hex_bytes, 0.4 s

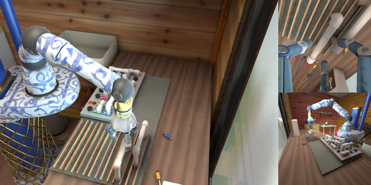R -52 752 597, 0 100 0, 97 1 -24, 61, tips 0 -39 147, 34 19 147, -33 19 147. Base. Camera 920, 0 65 76, 100 -1 0

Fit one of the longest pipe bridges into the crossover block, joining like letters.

79A81E8737FD81283192E800800800800800800800800800800800800
